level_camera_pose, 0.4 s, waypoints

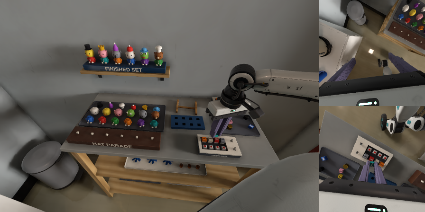R 231 454 336, 0 100 1, -97 0 -25, 17. L -475 206 156, 0 100 0, 88 0 48, 128. Base. Head -29 42. Camera 517, 0 67 74, 100 0 0
R558614334500600501403500475017 L381551289500600500588500548128 B500500500 E500500

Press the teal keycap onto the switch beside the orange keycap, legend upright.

R547615325500600500400500509000 L381552289
